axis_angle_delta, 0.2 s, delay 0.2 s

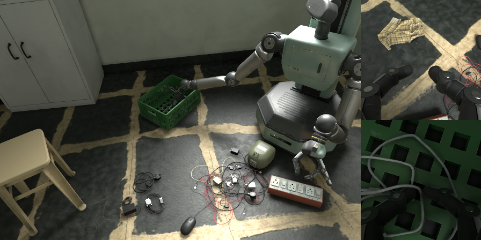R 360 -848 41, 21 -44 -87, -90 -43 0, 8, tips 0 -16 143, 23 98 133, 0 10 143, -23 95 136. L 654 251 416, 74 6 -67, 9 -100 0, 20, tips 0 20 145, 23 -103 129, 0 -18 146, -23 -103 129. Camera 1421 383 1405, -48 -54 -69, -68 73 -9

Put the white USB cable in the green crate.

right position: 0.0 0.0 0.0; gripper: 0.8; thumb: 0.0 0.2 0.0; index: 0.0 -0.5 0.4; middle: 0.0 0.1 0.2; ring: 0.0 -0.4 0.2
left position: 0.0 0.0 0.0; gripper: 2.0; index: 0.0 0.1 0.1; middle: 0.0 -0.1 0.0; ring: 0.0 0.1 0.1
